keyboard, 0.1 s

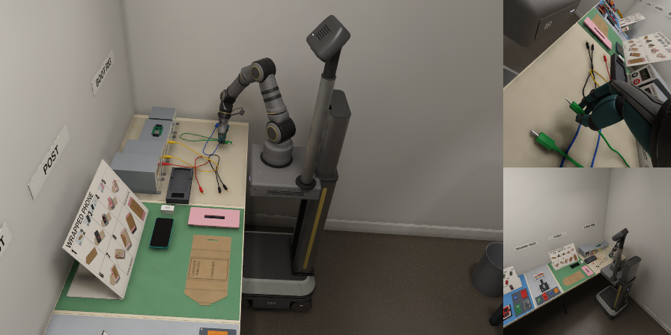R -43 1264 1683, 3 100 8, -29 8 -95, 6, tips 13 29 104, 20 48 105, 5 46 105. Base. Camera 1314, 5 65 76, 100 -8 0

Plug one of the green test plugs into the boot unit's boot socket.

> a4 r27 i3 e3 l1 x6
